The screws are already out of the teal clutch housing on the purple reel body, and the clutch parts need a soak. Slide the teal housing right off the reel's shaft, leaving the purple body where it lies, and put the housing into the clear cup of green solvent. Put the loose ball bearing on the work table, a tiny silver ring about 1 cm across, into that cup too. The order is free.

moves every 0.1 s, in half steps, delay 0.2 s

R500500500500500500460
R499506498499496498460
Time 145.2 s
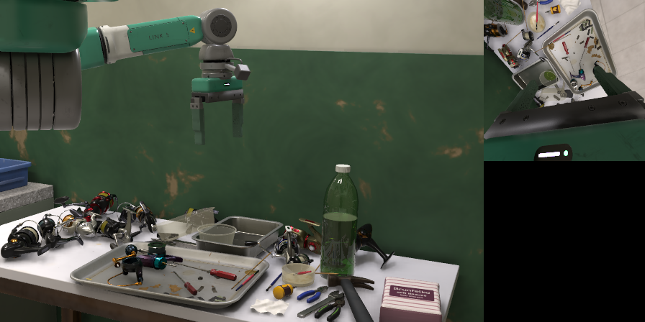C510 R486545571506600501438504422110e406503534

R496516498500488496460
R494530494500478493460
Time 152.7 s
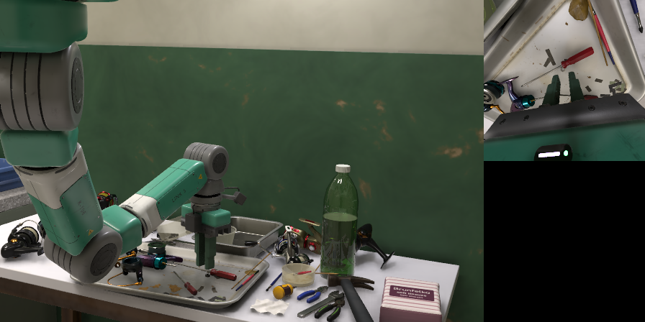C510 R479614570501600501571500429018e431582502

R501524502e508508490
R501522502
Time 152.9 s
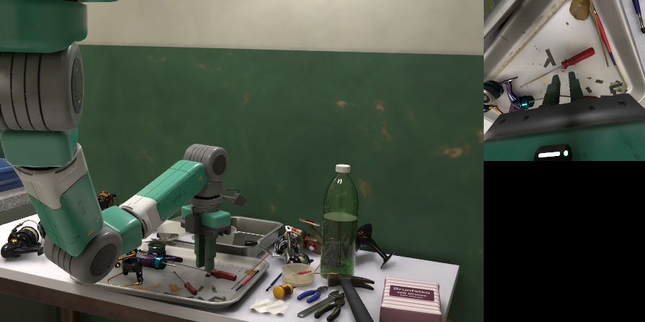C510 R479615570501600501571500430018e431582502

R500516500500498500500
hold
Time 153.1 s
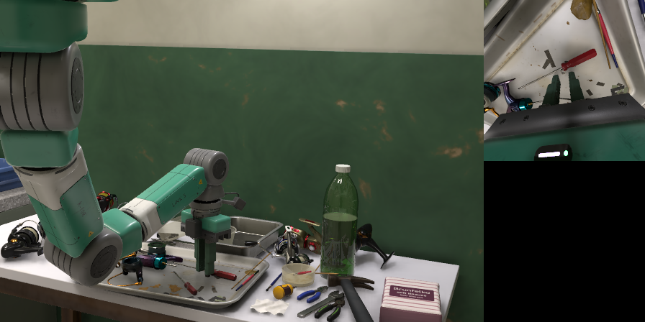C510 R479618570501600501572500431018e432583501

hold
hold
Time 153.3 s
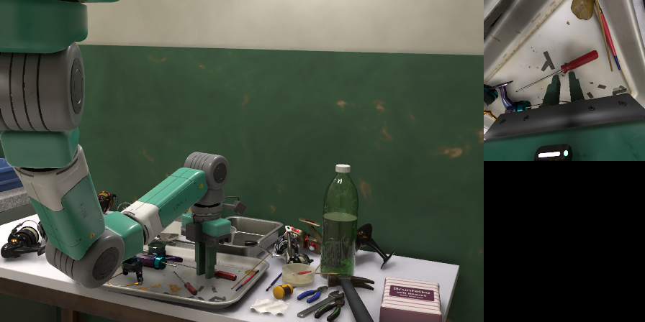C510 R480620570501600501572500431018e433583500

hold
R501502502500500500490
hold
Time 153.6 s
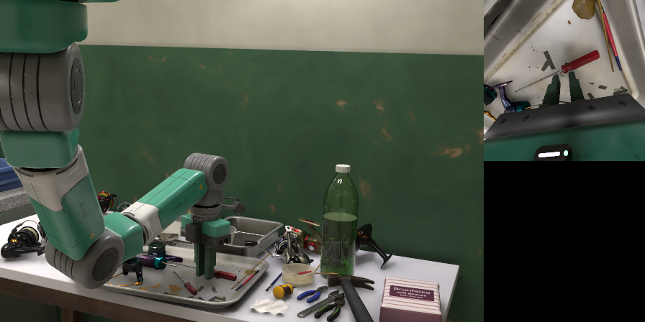C510 R479620570501600501573500432018e432583500

hold
hold
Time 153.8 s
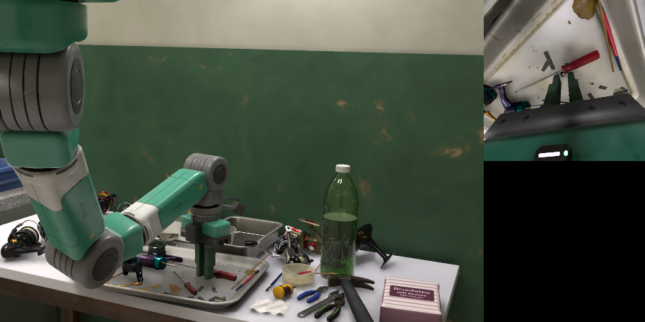C510 R480620570501600501573500432010e433583500

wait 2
R500488500502500499500
R498472501502500496500
R497444511508498493500
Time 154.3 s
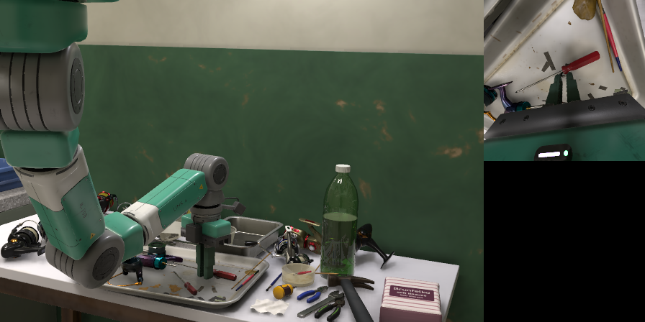C510 R480620570501600501573500432010e433583500

R497424525511496491500e506490513
R500418554513494490500
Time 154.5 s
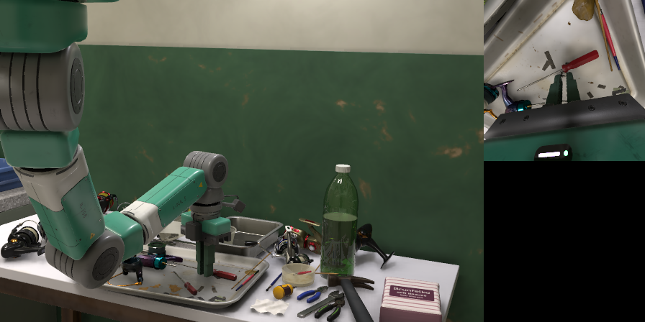C510 R480618570502600502573500432010e432583500

R503428582513494490500
R502446608514492489500
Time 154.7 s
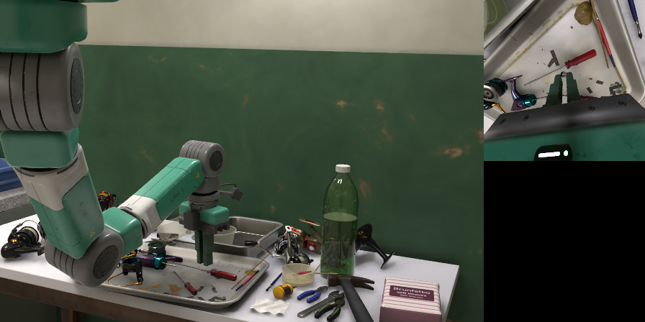C510 R479611572505600506574500432010e432583501

R500464617513494487500
R501486614513494487500
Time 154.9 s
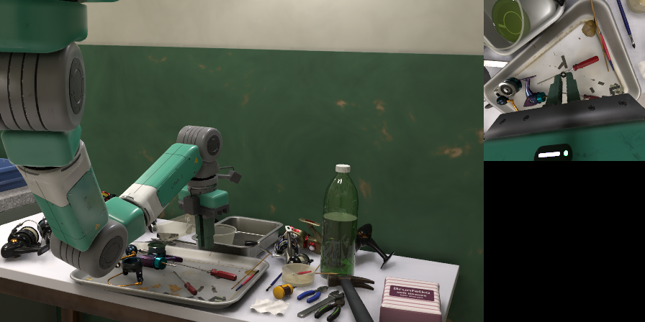C510 R480603580508599510575500434010e434579506

R499500603513494490500
R499506575510496494500
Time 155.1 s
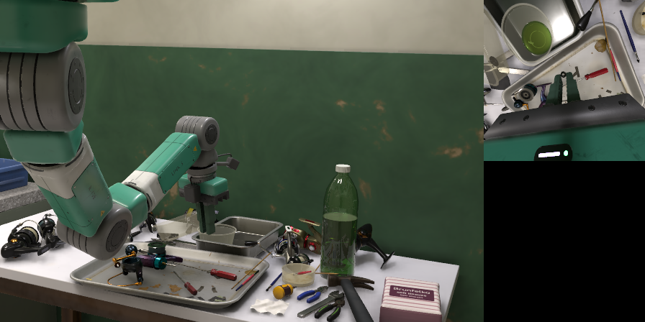C510 R480599591512598514577500436010e435573512

R499504549507498496500
R498504524
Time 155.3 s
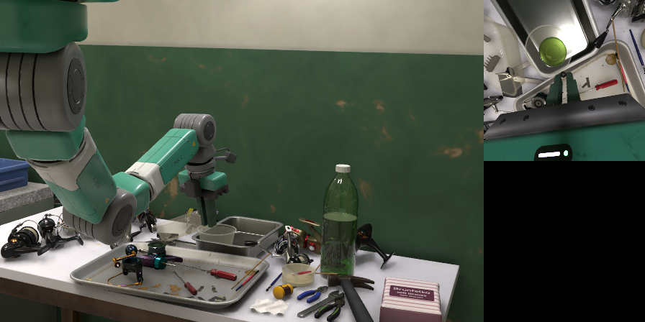C510 R480599601515597518578499437010e436568516

hold
hold
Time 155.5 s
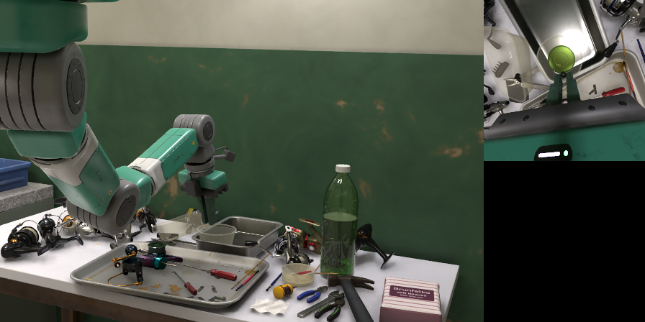C510 R480599606516597520578499438010e437565518

R500500500502500499500
hold
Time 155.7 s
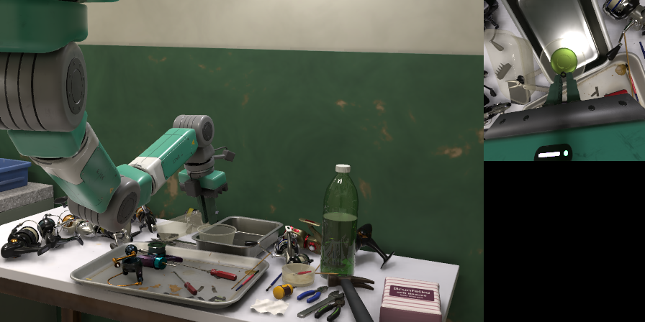C510 R480600608517596521579499438010e437565519

hold
R502512503e496498500
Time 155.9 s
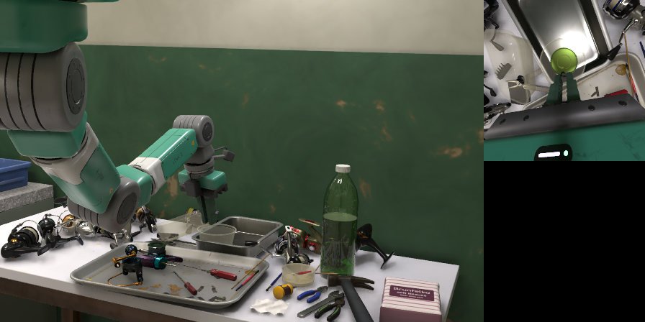C510 R480600608517596521579500438010e437565519

R506528506e498498501
R509550511
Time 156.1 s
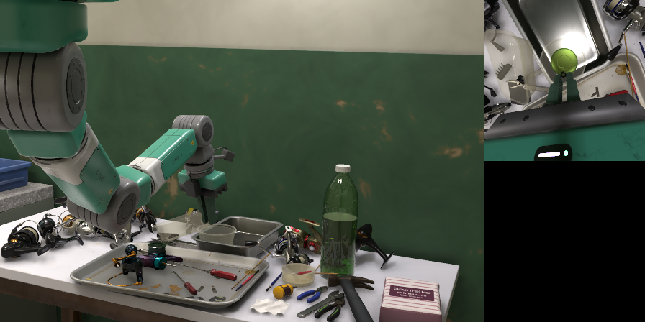C510 R480600608517596521579500438010e437565519

R514564515
R514566515
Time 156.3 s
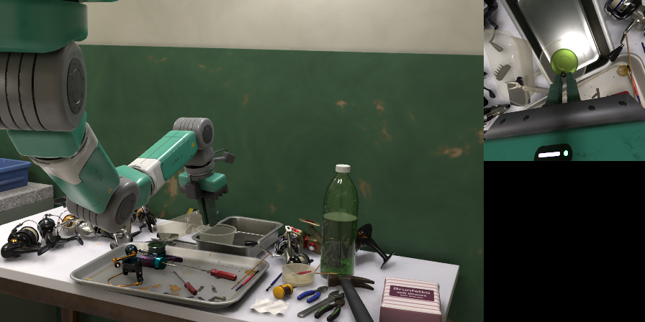C510 R480602609517596521579500438010e436565519

R513558513
R508546509
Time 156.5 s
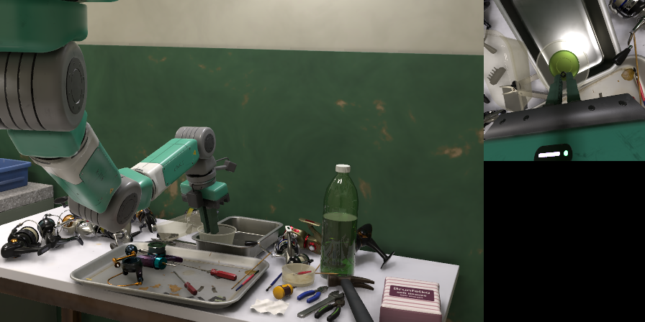C510 R481608610517596521579499438010e438564519

R506532506
R502516503
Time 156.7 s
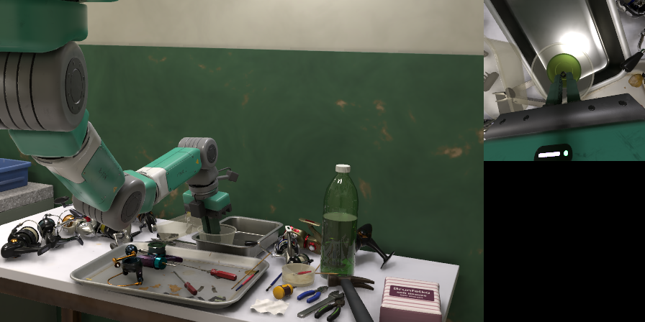C510 R483614611517596521579499438010e439564519

R501506502
hold
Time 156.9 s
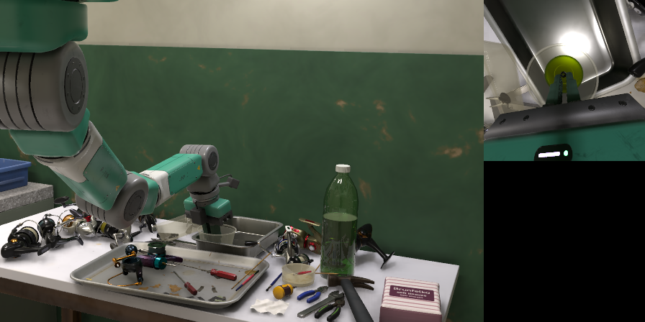C510 R483618612517596521579499438010e440563519

hold
hold
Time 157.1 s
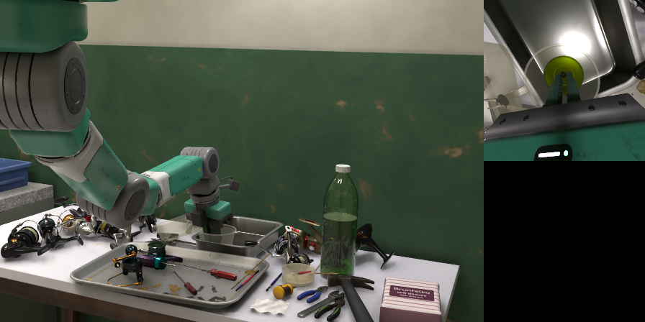C510 R483618612517596521579499438010e440563520

R500500500500500500508
hold
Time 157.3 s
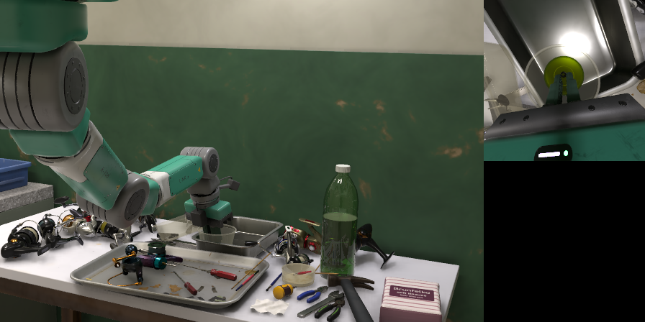C510 R483618612517596521579500438010e441563520

hold
hold
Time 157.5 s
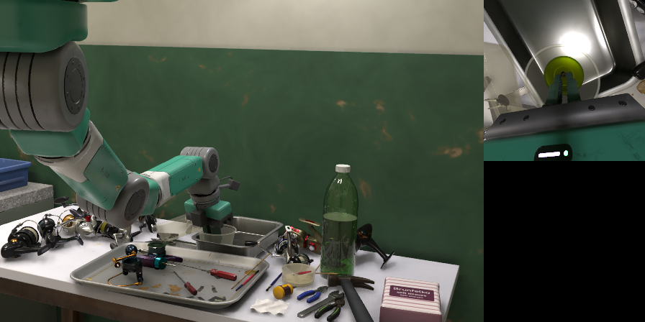C510 R483618612517596521579500438018e440563520

hold
hold
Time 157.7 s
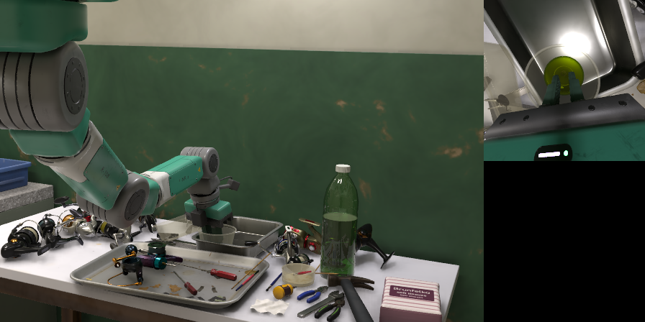C510 R483618612517596521579500438018e441563520

R498488497
R496472493
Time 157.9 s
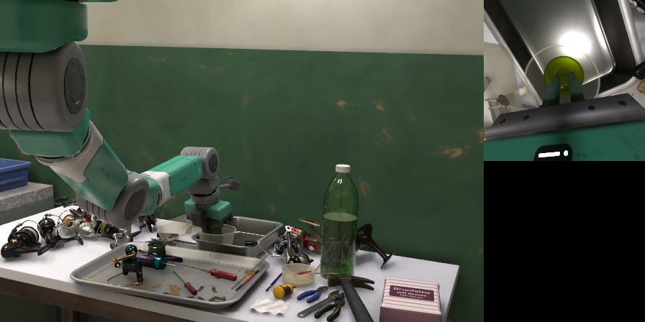C510 R483618612517596521579500438018e441563520

R491448489501502502500
R489434486503508501500
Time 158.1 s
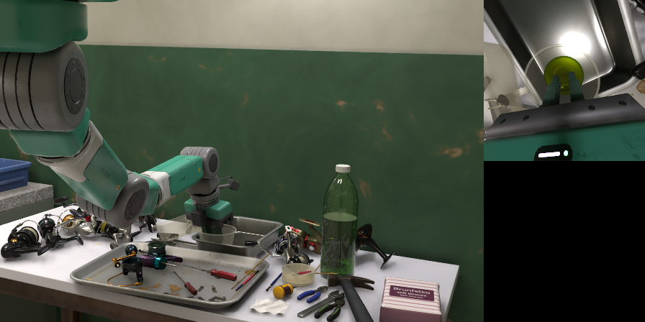C510 R483618612517596521579500438018e440563519

R489432486504522500500e473506498
R490442487507534500500
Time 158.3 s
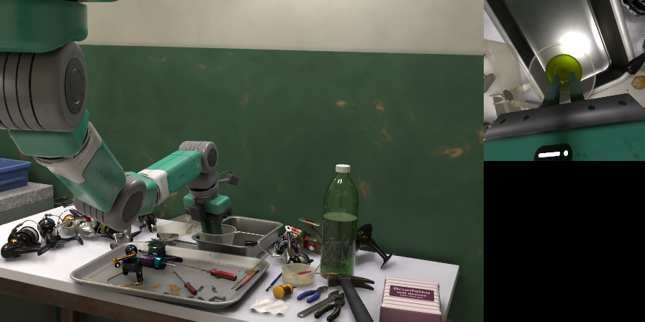C510 R483613611517596522578500438018e439564519

R489452486508540502500
R487460482510542501518
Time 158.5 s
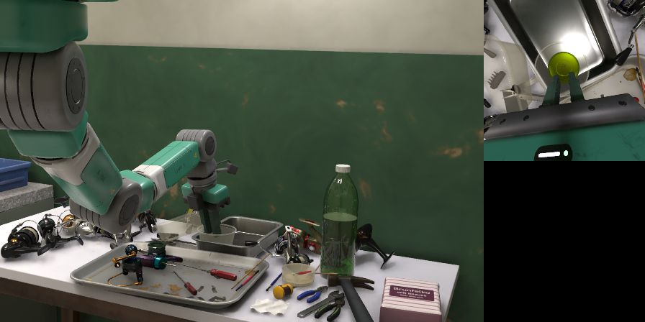C510 R482606610519596522575501433018e437565518

R481472476510542501500
R474482472510542501500
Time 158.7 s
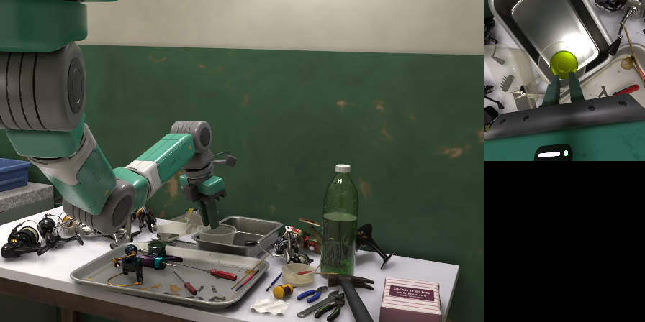C510 R481601608521595523565504424018e434566518

R469492468508542502500
R466500462507542500500
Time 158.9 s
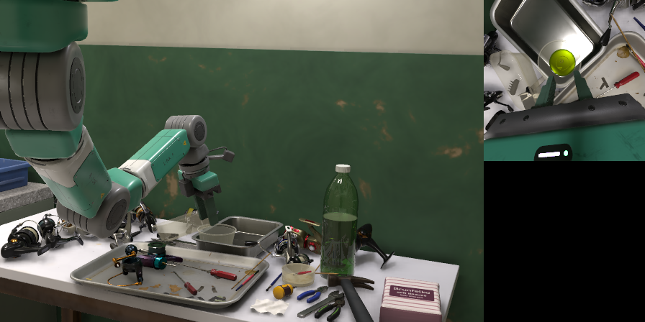C510 R479598606524594523554507416036e432567517

R463502462509542499500
R463502462509542499500e462526472
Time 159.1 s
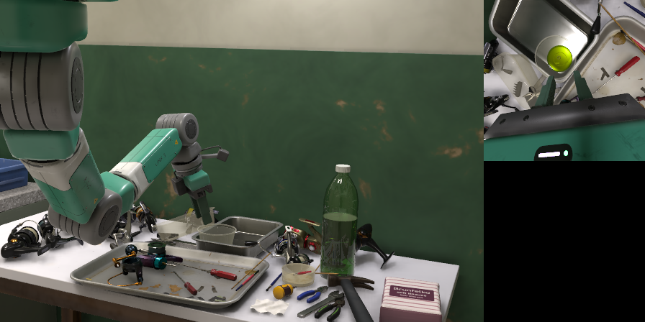C510 R476597603527594523541510409036e428570515

R463504462510542501500e463522473
R464504463508542502500
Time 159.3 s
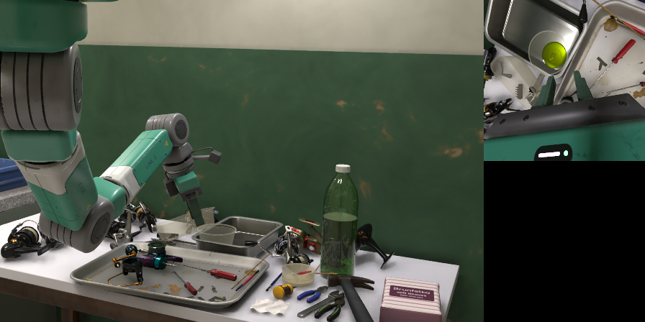C510 R472597599530593521528513405036e425573512

R466506462510542501500
R466508462510542501500
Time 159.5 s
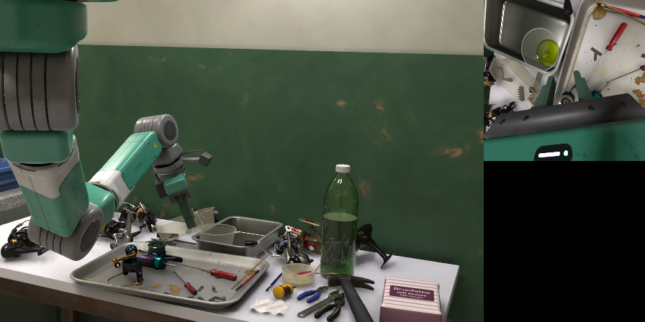C510 R469597596533592520514516402036e421576509

R466512462510542501500
R466514462507542500500
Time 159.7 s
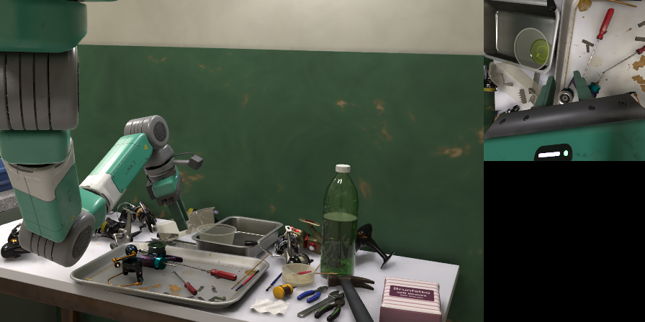C510 R465598592535592518500520402036e419578506

R467518464507540500500
R467520464510542501500
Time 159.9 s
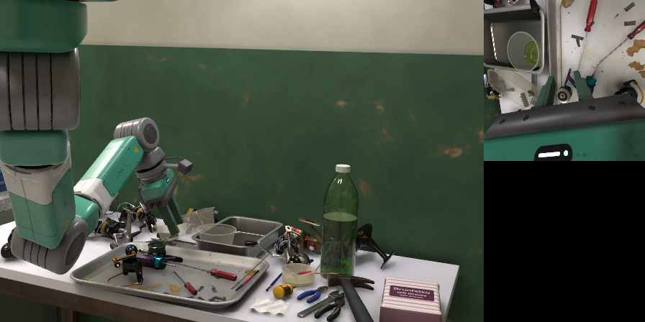C510 R462599588537591517485524404036e416580503

R467524464510542501500
R468524466508540502500
